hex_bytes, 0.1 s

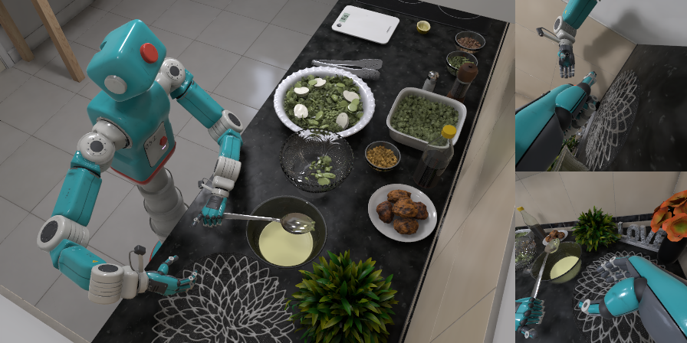R -190 836 350, 41 50 76, 79 23 -58, 41, tips 10 6 82, 14 56 82, 3 56 82, -8 56 81, -18 58 72. L -164 964 499, -8 84 -54, 34 53 78, 0, tips 36 -66 51, 15 -31 37, 3 -30 35, -8 -28 32, -20 -28 31. Camera 1936, -4 82 58, 100 4 0

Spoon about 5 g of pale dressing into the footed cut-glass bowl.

800800800800800800595800800800800800800800800800800800800800800800800800800800800800FFF800800800800800800800800800800800800800800800
